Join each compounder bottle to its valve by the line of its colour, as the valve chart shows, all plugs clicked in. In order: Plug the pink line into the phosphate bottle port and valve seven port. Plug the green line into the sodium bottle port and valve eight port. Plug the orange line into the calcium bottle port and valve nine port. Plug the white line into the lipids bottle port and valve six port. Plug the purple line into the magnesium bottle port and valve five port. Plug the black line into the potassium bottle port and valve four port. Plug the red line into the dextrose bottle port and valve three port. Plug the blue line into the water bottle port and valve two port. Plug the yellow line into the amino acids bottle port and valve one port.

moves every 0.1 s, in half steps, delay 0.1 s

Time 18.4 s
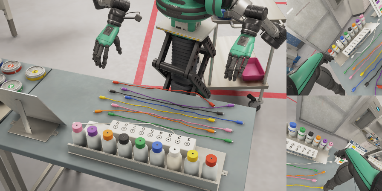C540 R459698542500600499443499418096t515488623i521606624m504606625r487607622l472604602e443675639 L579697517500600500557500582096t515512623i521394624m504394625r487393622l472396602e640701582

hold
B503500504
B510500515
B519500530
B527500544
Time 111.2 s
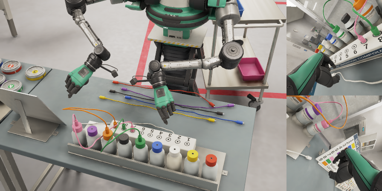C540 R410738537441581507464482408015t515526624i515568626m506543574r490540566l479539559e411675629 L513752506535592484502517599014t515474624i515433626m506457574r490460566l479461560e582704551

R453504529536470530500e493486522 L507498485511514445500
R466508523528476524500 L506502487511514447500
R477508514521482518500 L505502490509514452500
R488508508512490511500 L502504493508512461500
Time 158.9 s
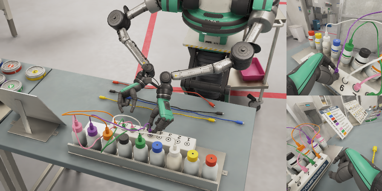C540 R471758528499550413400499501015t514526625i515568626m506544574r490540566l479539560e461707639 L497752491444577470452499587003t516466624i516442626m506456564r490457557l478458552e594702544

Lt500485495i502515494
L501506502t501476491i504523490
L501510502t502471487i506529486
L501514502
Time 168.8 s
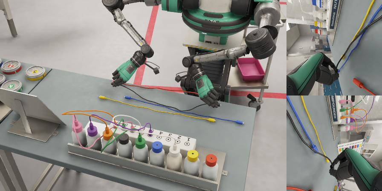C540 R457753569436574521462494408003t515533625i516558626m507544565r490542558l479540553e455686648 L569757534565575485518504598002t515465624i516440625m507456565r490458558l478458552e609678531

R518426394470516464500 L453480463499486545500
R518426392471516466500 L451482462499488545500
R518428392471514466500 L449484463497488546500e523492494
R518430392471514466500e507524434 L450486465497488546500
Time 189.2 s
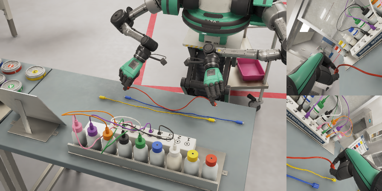C540 R475743546473596500443484419002t515536624i516560625m506545564r490543557l478541552e467716643 L562733507515588455517543589003t515467624i516442626m507455564r490457557l478459552e640688530

R577496412474514467500 L491464395497462546500i501509497e505506502
R580500415474514467500 L491468395497462546500t502489497i502511497e494506502
R584506420474514469500 L489474396497462547500t502487497i502512496m500500499l500499499e487508500
R588510423472516469500 L488480394497462547500t502486496i503514495r499499499e477510500
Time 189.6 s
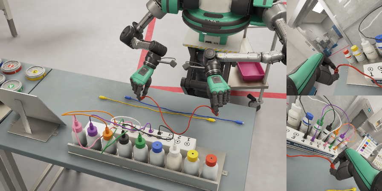C540 R493743527495599484432485429002t515536624i516560625m507545563r490543556l478541551e479728627 L559727485498590456477542588003t515466625i516442626m507455564r490457557l478459552e640689530

R588514425474516467500 L486488393497462547500t502485495i503515494e466514499
R591514426474514467500 L483494391497460547500t502483494i503517494m500500499e453512499
R590518430474514469500 L482504394499460547500
R591520432472514469500 L479510397499462547500
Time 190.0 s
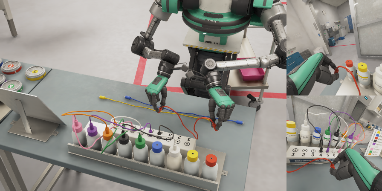C540 R514747509516592464420490440002t515536624i516560625m507545563r490543556l478541551e494735617 L555725460479586453437526573002t515466624i518442626m507455563r490457556l478458551e631692530

R582522438474514469500 L479516410497464546500i501517493
R568522447475514471500e545512484 L480522424496464544500
R549518459479512476500e525504487 L483522445497470535500
R531512468485508480500 L485516463498476526500
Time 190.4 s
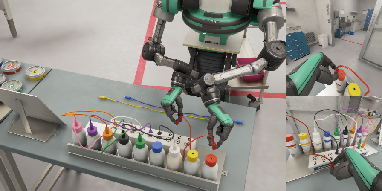C540 R527750499528581449415497448002t515536624i516560625m507545563r490543556l478541551e504738613 L551729445469578446418507557002t515466624i517442626m507455563r490457556l478458551e617694532

R514506480489506487500t501512496i502487496l500501499 L488510479498486518500
R504502488t500508498i501492498m500500499e496498495 L492504490497492510500
R501502496497502497500t501505499i501494499m500500499l501500500e488494496 L499502496t503487496i501514495
R499500498499500498500m500500501r500500501 Lt503491498i500509497
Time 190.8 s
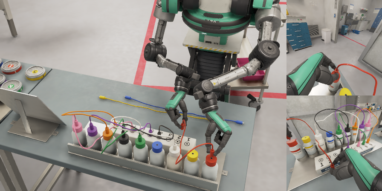C540 R529751495531577444413499451003t515535624i516560625m507545562r490543556l478542551e505738612 L550730442467575443414501551002t515466624i516442626m507455563r490457556l478458551e612694533

Ri501494498l501499501 Lt503492498i501508497m500500501
Rt500506498m500500502 Lr500501501l501501501
L498498501501500502500t501491498
L499500503i501508498m500500501
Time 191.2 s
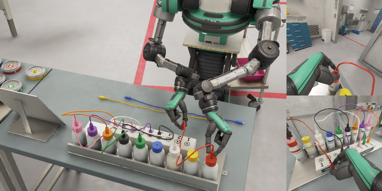C540 R529751495532577444413500451003t515535624i516560625m507545564r490543557l478541552e505737612 L550730442467575443414500551003t517467625i516442626m507455564r490458557l478459552e612694533

L499504503
L501506502
L501506502
L501506502
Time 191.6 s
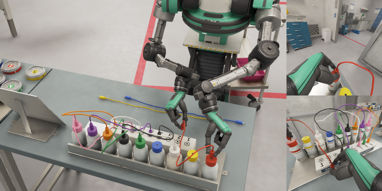C540 R529751495532577444413500451003t515535624i516560625m507545564r490543557l478541552e505737612 L549731442466575443414500551003t517466625i516441626m507455564r490458557l479459552e612694533

L500506500t499492497i501510497
L500506500
L500506500
L500506500t499490497
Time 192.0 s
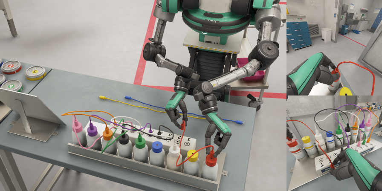C540 R529751495532577444413500451003t515535624i516560625m507545564r490543557l478541552e505737612 L549732442466575443414500551003t517466624i516442626m507455564r490458557l479459552e612694533

L500506500t499489497i502512496
Lt499487496i502513495m500500499r500499499l500499499
Lt499486496i502515495
Lt500484495i503517494
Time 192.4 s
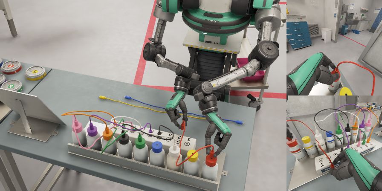C540 R529751496532577444413500451003t515535624i516560625m507545564r490543557l478541552e505737612 L549732442466575443414500551003t517466624i516442626m507455564r490457557l478458551e612695533

L502504499t499483495m500500499r500500499
L504502499
L501502497
L497502499
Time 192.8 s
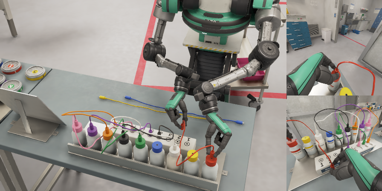C540 R529751495532577444413500451003t515535624i516560625m507545564r490543557l478541552e505737612 L550732442466575443414500551002t516466625i516442626m507455563r490457556l478458551e612695533

L496502501
L497502503
L499502504
L503504503
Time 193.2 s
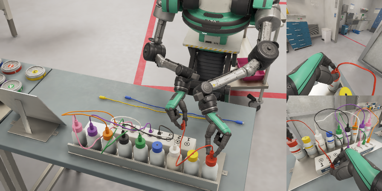C540 R529751495532577444413500451003t515535624i516560625m507545564r490543557l478541552e505737612 L549732442466575443414500551002t515466625i516442626m507455563r490457556l478458551e612695533

hold
L502506499
L499506498
hold
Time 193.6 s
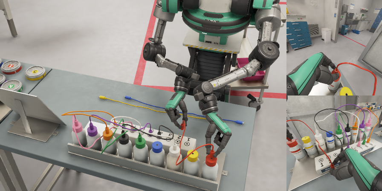C540 R529751496532577444413500451003t515535624i516560625m507545564r490543557l478541552e505737612 L549732442466575443414500551002t515466625i516442626m507455563r490457556l478458551e612695533

hold
L503502497
L504502494
L501502496
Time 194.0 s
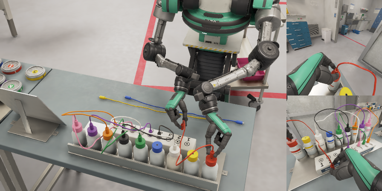C540 R529751496532577444413500451003t515535624i516560625m507545564r490543557l478541552e505737612 L550732442466575443414500551002t515466625i516442626m507455563r490457556l478458551e612695533

L497502497
L496500501
L497502503
L501502504
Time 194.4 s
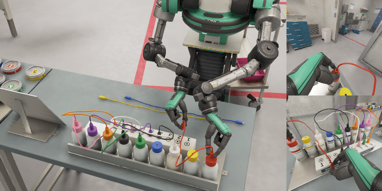C540 R529751495532577444413500451003t515535624i516560625m507545564r490543557l478541552e505737612 L549732442466575443414500551002t514466625i516442626m507455563r490457556l478458551e612695533

Lt502485495i503516494
L502504499t502484494i503517493
hold
L499504498
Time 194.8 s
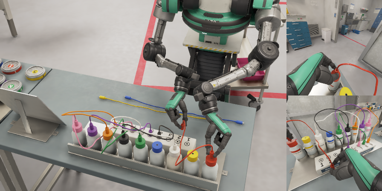C540 R529751495532577444413500451003t515535624i516560625m507545564r490543557l478541552e505737612 L549732442466575443414500551002t515466624i517443626m507455563r490457556l478458551e612695533

hold
hold
hold
L502508499
L504512499t503475491i503523490
